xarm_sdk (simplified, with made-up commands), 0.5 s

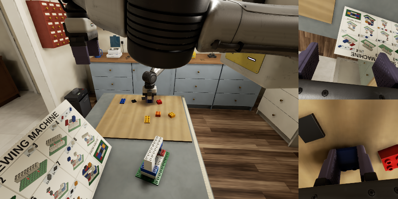R 409 -376 27, 0 0 -100, -100 2 0, 31. L 614 49 442, 0 0 -100, 0 100 0, 94. Base. Camera 437 516 549, -3 -86 -50, -100 3 0
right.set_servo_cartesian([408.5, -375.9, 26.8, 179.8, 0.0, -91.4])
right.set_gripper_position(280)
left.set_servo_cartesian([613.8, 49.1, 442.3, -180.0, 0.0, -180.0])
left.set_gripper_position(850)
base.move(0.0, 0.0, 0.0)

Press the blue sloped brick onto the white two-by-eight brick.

right.set_servo_cartesian([404.9, -288.7, 67.6, 180.1, -0.1, -95.7])
right.set_gripper_position(12)
left.set_servo_cartesian([613.9, 49.2, 442.4, -180.0, 0.0, -180.0])
